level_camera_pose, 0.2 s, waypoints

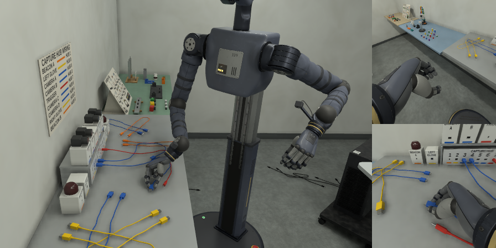R -110 757 1070, -7 79 -61, -99 0 12, 1, tips 16 34 124, 15 60 126, 6 40 64, -9 38 59, -21 38 54. L 390 534 949, -49 85 17, 33 0 94, 30, tips 15 -24 124, 21 -69 125, 4 -69 125, -12 -70 122, -27 -72 109. Base. Camera 776, 2 40 92, 100 -5 0
R472689517493579439401500512001t500500500i500500500m500500500r500500500l500500500 L598634487451585517533500594030t500500500i500500500m500500500r500500500l500500500 B500500500

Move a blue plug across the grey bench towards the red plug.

R473690517492579439401500513000t502523491i504477491 L598634487451585517533499594029 B499500500
